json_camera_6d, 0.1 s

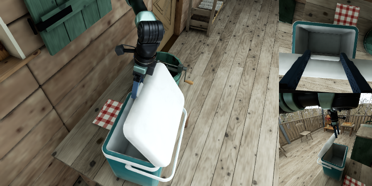R -7 -20 726, -15 61 78, 32 -72 62, 70. Camera 1055, -6 -67 -74
{"arm": {"position": [-0.007, -0.020, 0.726], "rotation": [-0.935, -0.343, 0.084, 0.319, -0.717, 0.620], "gripper": 0.070}}

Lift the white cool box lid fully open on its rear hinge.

{"arm": {"position": [0.037, -0.022, 0.700], "rotation": [-0.933, -0.354, 0.069, 0.318, -0.720, 0.617], "gripper": 0.056}}
